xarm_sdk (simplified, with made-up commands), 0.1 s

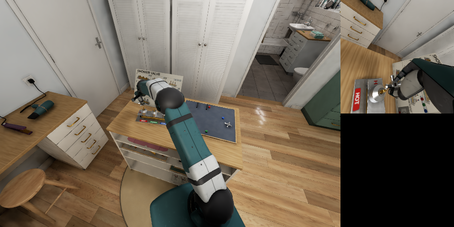R 760 154 154, 4 -10 -99, 94 33 1, 10, tips 15 29 125, 15 64 125, 7 44 66. Base. Head -16 46. Camera -8 151 775, 68 -19 -71, -28 -96 0
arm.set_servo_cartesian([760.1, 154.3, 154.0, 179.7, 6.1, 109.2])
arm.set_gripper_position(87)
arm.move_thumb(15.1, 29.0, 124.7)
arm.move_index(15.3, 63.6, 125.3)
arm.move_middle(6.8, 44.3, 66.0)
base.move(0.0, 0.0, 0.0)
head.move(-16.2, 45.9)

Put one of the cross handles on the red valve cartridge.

arm.set_servo_cartesian([757.3, 151.8, 146.4, 179.7, 6.1, 109.2])
arm.set_gripper_position(0)
arm.move_thumb(15.7, 35.0, 122.7)
arm.move_index(16.2, 57.2, 123.6)
arm.move_middle(6.7, 44.3, 65.8)
